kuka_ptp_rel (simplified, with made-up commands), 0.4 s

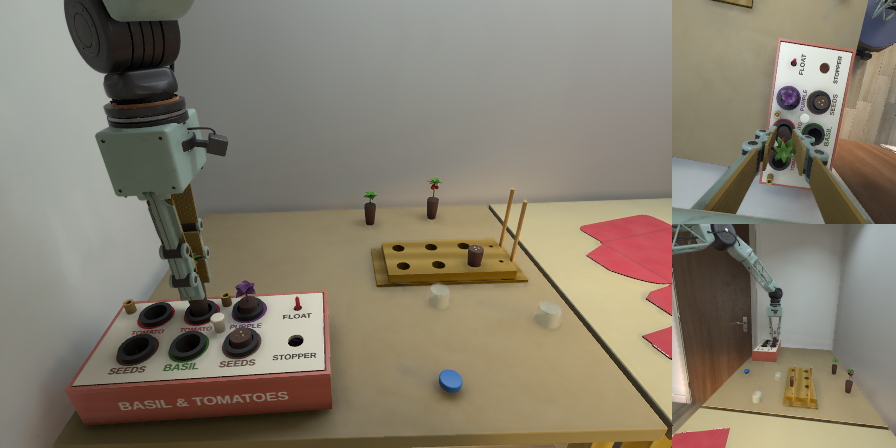R joints 35 60 68 0 53 -38, 831 -570 147, 0 0 -100, -4 100 0, 33. Torso joints 221. Base. Camera 606 -108 487, 1 -88 -48, -100 1 -4

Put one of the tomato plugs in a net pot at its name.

PTP_REL {A1 0.01, A2 1.79, A3 0.10, A4 0.00, A5 -1.91, A6 -0.02}
GRIP(30.2)
